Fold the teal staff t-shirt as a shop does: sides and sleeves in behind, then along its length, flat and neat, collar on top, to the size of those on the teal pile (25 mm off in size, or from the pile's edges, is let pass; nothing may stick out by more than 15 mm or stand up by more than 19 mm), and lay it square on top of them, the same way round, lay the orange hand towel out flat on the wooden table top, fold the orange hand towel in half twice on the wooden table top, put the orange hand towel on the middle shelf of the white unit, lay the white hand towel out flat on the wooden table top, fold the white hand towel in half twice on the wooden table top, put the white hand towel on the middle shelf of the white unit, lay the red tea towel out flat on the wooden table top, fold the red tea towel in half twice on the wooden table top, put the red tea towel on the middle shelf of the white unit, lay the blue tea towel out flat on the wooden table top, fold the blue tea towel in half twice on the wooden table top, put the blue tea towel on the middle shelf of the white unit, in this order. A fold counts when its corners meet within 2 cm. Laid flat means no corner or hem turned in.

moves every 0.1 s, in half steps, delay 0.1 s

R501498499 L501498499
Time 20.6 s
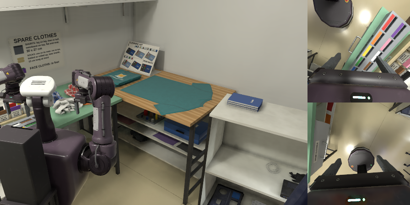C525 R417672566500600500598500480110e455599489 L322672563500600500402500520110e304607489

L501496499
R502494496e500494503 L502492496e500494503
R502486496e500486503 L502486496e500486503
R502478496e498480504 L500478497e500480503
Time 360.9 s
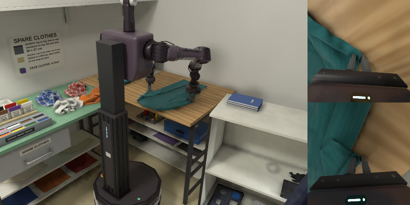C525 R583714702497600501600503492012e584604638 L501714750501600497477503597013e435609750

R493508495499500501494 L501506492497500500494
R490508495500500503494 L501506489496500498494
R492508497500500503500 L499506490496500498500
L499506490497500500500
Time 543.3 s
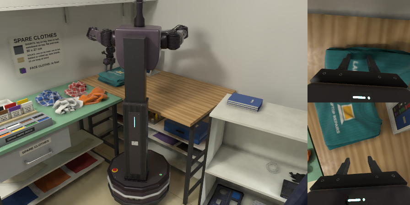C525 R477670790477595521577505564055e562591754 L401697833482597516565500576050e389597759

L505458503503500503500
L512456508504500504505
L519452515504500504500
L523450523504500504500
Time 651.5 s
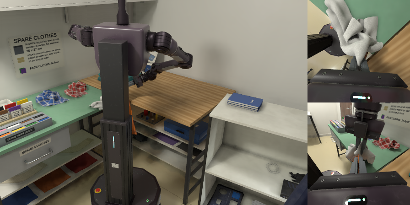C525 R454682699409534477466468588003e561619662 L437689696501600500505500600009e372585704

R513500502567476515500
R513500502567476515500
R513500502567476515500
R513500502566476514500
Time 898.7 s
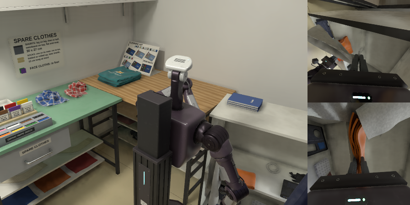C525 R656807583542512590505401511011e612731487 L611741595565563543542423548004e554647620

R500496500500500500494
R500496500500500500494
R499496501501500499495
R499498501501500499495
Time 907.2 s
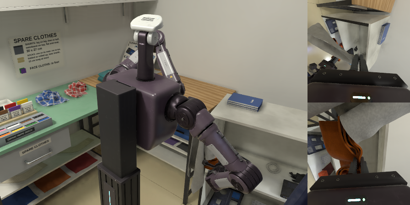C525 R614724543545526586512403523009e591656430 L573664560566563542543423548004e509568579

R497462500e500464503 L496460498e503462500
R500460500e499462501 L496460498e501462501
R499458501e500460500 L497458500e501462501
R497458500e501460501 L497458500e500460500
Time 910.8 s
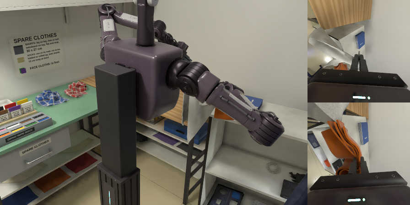C525 R618638564553554566534416541009e603615440 L559604615568562538547423543004e442544606

R506438522493504504500 L478462557503492497500
R506438522493506504500e510534625 L481462554504494499500
R501440523494504505500e533478618 L483464553503494500500
R502450520494502505500e556416578 L485468543501494499500
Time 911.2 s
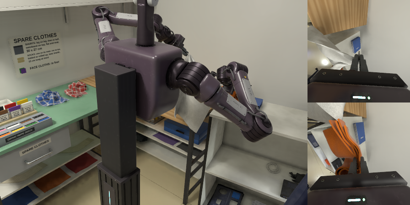C525 R619624570553557563538418543009e606620462 L555596627567561542544422544004e435546606

R503460513493502504500e561380539 L487474533e490516504
R504462507496504504500e545380521 L487476528501496499500e493518507
R504460507496504504500e531394520 L487476528
R504460510496502504500e520408520 L488476529501496499500
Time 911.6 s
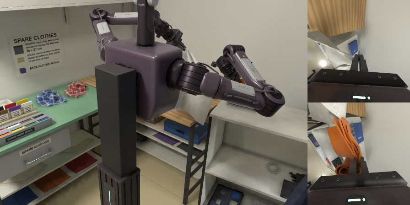C525 R620617572554560559540420545009e616596468 L553592633566561544543421545004e433549606

R504462510e509428516 L490478528501496499500
R502476506499502501500e505458512 L494486514
L497492503
hold
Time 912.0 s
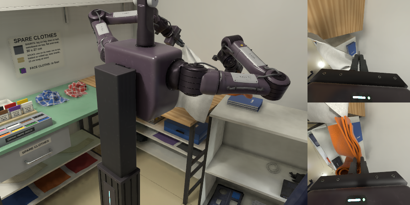C525 R621612574554561558541421545009e618585470 L552588637565560545542421545004e432549606

L499500496
hold
R497498497499500501500
L499498496
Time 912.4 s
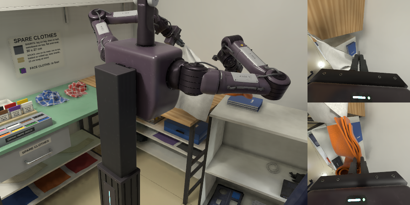C525 R621613574554561558541421546009e618585471 L552589637565561546542421545004e432549606

R497498497
hold
L500498497
hold
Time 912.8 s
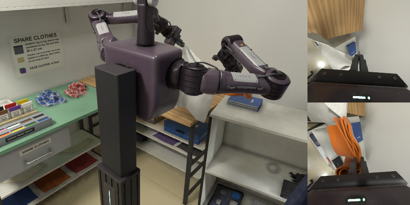C525 R621613574554562558541421546009e618585471 L552589637565561545542421545004e432549606

hold
hold
B502503500
B506508501
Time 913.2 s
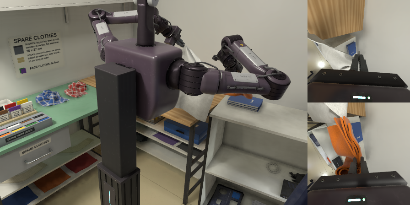C525 R621613574554561558541421545009e617585471 L552589637565560546542421545004e432549606

B510515501
B515522501
B520529502
B524535503
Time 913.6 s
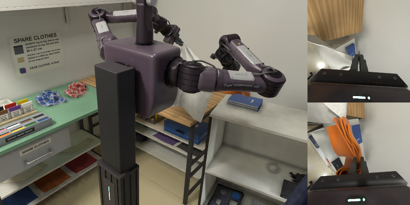C525 R618613585553561558541421546009e615585483 L550589648565561546542421545004e429549617

B527540503
B530544503
B533548503
B535551503
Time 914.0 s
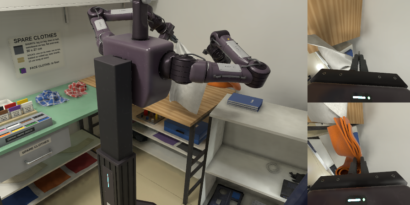C525 R611613612553561559541421546009e610585506 L541589675565560547541421546004e422549639

B537554504
B538556504
B539557504
B539558504
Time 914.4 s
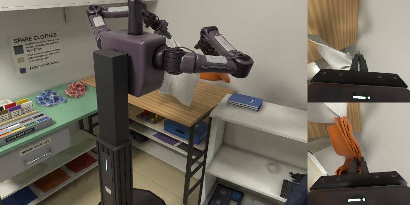C525 R603613644552562559540421547009e603585536 L532589705564561547540421546004e414549667

B539557504
B538555504
B536552504
B534550504
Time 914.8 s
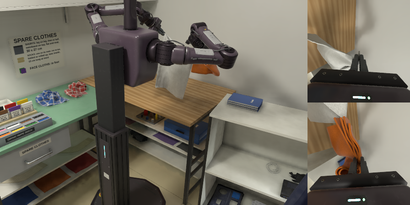C525 R594613674551562560540421547009e595585567 L523589734564561548540421547004e405549695

B531546503
B528541503
B524536502
B521530502
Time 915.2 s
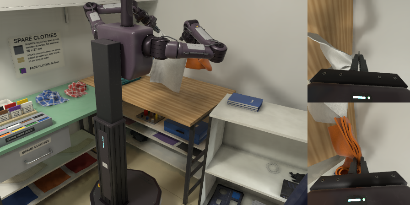C525 R588613693551562560539421547009e589585589 L516589753563561548539421547004e398549716

B517524502
B512517501
B507511500
hold
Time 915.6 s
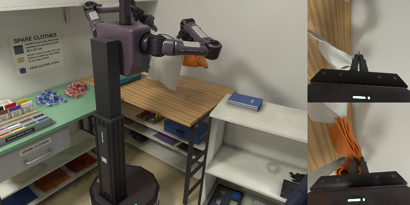C525 R585613703551562560539421548009e587585599 L513589763563561549539421547004e395549725

hold
hold
hold
hold
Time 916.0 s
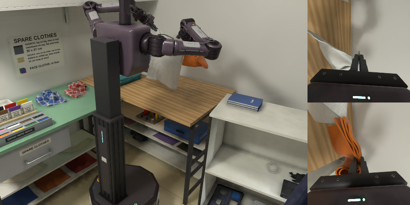C525 R585612702551561561539421547009e587585600 L513589762563560549539421547004e395549725

hold
hold
hold
hold
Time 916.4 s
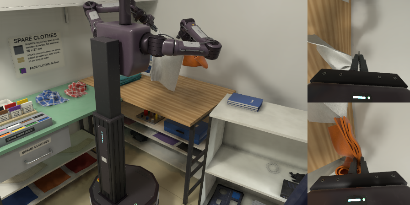C525 R585613703551562560539421548009e587585600 L513589763563561549539421547004e395549725

hold
hold
hold
hold
